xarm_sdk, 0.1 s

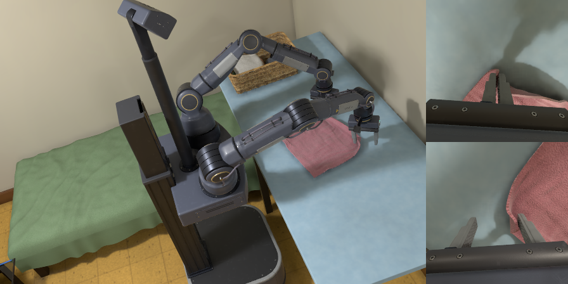R 666 -147 837, 6 -4 -100, -79 61 -7, 70. L 602 78 847, 0 0 -100, 66 -75 0, 3. Base. Camera 13 -1311 2201, 4 73 -68, 94 -26 -22
right.set_servo_cartesian([665.6, -146.9, 836.8, -176.1, 0.1, -127.5])
right.set_gripper_position(538)
left.set_servo_cartesian([601.6, 77.9, 847.3, -179.8, 0.1, 41.0])
left.set_gripper_position(26)
base.move(0.0, 0.0, 0.0)

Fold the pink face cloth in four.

right.set_servo_cartesian([664.2, -145.4, 836.3, -176.1, 0.1, -127.5])
right.set_gripper_position(483)
left.set_gripper_position(30)
